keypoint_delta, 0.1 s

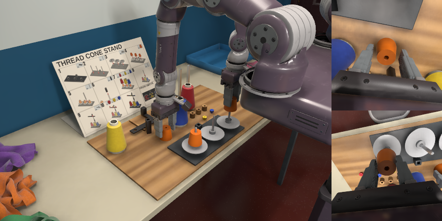R 242 514 895, 1 100 0, -70 0 -71, 40. L 0 612 845, 1 100 -1, -71 0 -70, 57. Base. Camera 656, 0 53 85, 100 0 0

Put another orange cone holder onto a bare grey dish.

R501513500496499497502499503 L501501500499499500499499500 B500500500
